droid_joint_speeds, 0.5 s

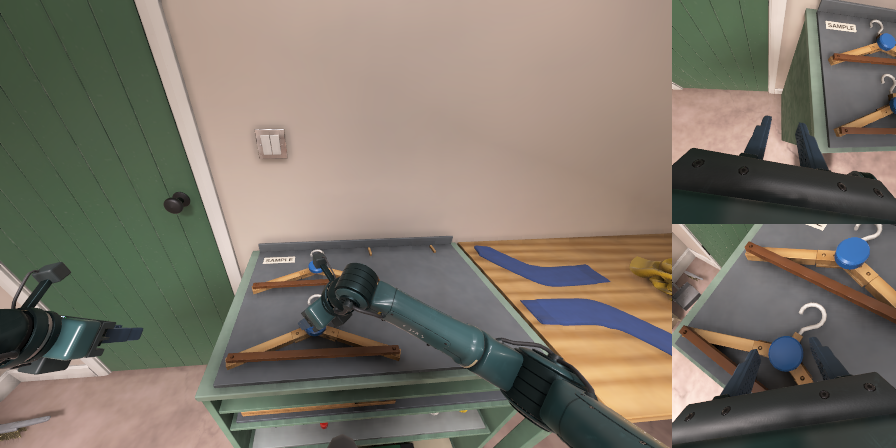R joints 48 15 -63 103 -141 78 21, 465 59 76, 36 41 -84, 76 -65 1, 68. L joints 70 110 -84 135 -111 44 29, 360 402 150, 57 -6 -82, -10 -99 1, 35. Torso joints 385. Base. Camera 119 2 536, 85 2 -52, 2 -100 0

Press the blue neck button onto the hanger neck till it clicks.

[0.02, 0.55, 0.32, 0.57, 0.42, 0.21, -0.05, 0.38, 0.00, 0.00, 0.00, 0.00, 0.00, 0.00, 0.00, 0.68, 0.000, 0.000, 0.000, 0.000]
